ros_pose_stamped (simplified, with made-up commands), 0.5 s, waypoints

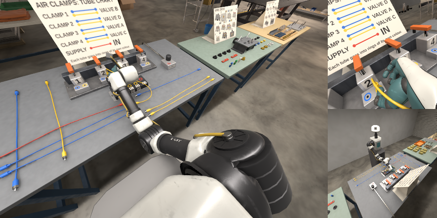R 721 -141 77, 60 58 -56, 71 -71 3, 13, tips 17 27 106, 17 67 108, 6 43 74, -10 40 66, -21 39 59. Base. Camera 103 -48 504, 43 -38 -82, -59 -80 6
pose: {position: {x: 0.7212, y: -0.1408, z: 0.0774}, orientation: {x: -0.813, y: -0.344, z: -0.439, w: 0.169}}
gripper: {position: 0.0130}
thumb: {thumb_x: 0.0174, thumb_y: 0.0270, thumb_z: 0.1062}
index: {index_x: 0.0175, index_y: 0.0667, index_z: 0.1076}
middle: {middle_x: 0.0061, middle_y: 0.0432, middle_z: 0.0742}
ring: {ring_x: -0.0097, ring_y: 0.0400, ring_z: 0.0658}
little: {little_x: -0.0215, little_y: 0.0388, little_z: 0.0591}
base: {forward: 0.0000, left: 0.0000, turn_left: 0.000}

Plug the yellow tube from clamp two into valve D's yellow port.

pose: {position: {x: 0.6639, y: -0.1763, z: 0.1303}, orientation: {x: -0.802, y: -0.364, z: -0.440, w: 0.174}}
thumb: {thumb_x: 0.0175, thumb_y: 0.0268, thumb_z: 0.1064}
index: {index_x: 0.0175, index_y: 0.0669, index_z: 0.1078}
middle: {middle_x: 0.0061, middle_y: 0.0433, middle_z: 0.0744}
ring: {ring_x: -0.0103, ring_y: 0.0401, ring_z: 0.0650}
little: {little_x: -0.0213, little_y: 0.0388, little_z: 0.0592}
base: {forward: -0.0001, left: 0.0000, turn_left: 0.000}
